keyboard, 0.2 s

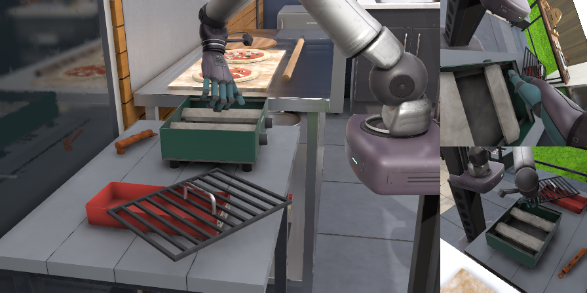R -31 383 1245, -30 95 4, 35 15 -93, 0, tips 65 96 80, 23 80 105, 4 84 111, -13 78 106, -32 69 91. Base. Camera 1345, -1 37 93, 100 4 0

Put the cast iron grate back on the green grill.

> a9 f1 s49 i4 q15 l1
